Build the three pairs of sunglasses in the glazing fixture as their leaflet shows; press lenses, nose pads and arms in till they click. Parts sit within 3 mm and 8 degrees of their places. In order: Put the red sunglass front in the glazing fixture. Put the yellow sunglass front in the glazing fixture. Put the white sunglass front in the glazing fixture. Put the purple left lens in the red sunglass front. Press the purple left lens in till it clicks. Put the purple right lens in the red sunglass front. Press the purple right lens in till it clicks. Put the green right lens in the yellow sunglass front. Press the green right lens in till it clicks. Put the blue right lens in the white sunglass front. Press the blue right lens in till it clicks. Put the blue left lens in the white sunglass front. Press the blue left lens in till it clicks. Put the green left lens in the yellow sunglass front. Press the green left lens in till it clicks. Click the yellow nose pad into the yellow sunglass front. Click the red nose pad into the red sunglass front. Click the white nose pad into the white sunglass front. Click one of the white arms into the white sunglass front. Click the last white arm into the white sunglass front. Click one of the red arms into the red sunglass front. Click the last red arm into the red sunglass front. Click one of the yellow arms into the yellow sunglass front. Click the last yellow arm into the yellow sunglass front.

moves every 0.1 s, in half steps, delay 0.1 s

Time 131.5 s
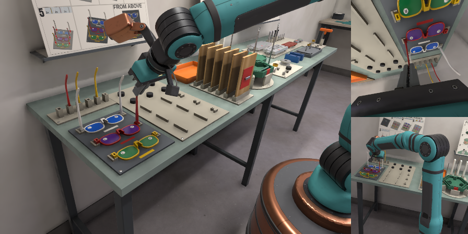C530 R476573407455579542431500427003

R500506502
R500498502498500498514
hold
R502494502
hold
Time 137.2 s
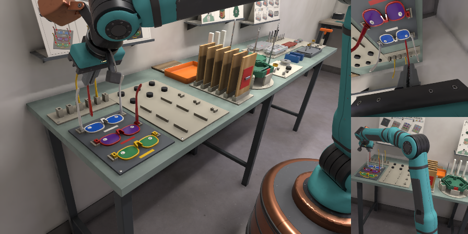C530 R446563395456579543431501428003

R524516439
R514508467498500500500
R507502486
hold
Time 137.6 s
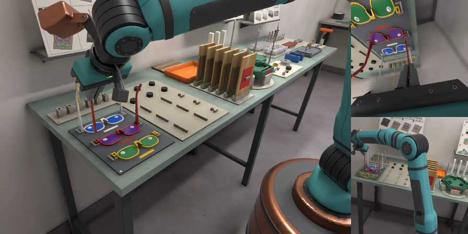C530 R451566383456579542431501428003

hold
R502498502
hold
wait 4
R502514502500498500500
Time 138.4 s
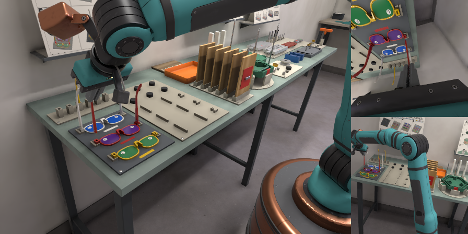C530 R452566382456580542431500427003

R504528502
R504532502
R502522502500500502500
R502514502
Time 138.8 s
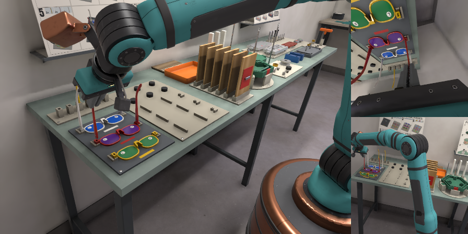C530 R452571382456580541432500427003

R502512502
R502512502
R502512500
R502514502
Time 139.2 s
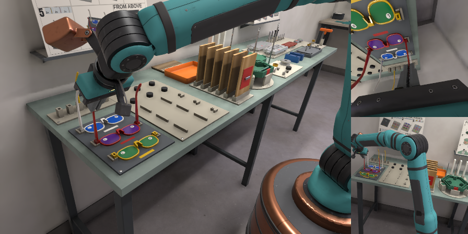C530 R452573382455579542432500427003

R500516502
R500516502
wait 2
R500506504
R500500504498500496514
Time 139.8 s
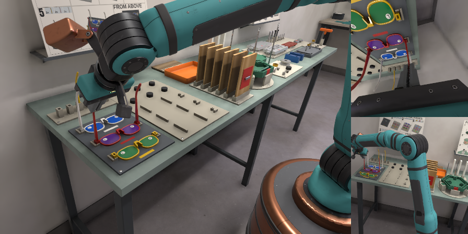C530 R452573382455578542432500427003

R500498504
hold
hold
hold
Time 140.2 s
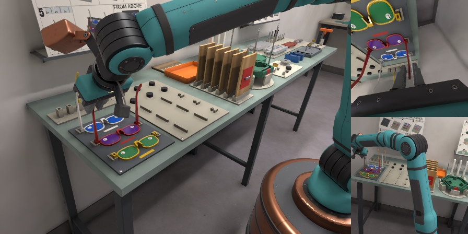C530 R451574382456579542432501427017

hold
hold
R508474496
R512448495
R510416503
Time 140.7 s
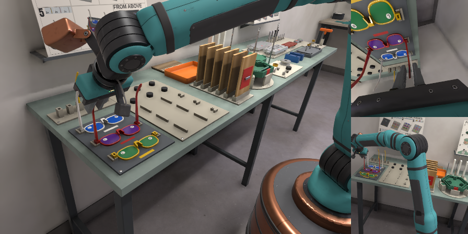C530 R452573382456580542432501427017

R499408524
R472434565500500502500
R448470601
R431502626
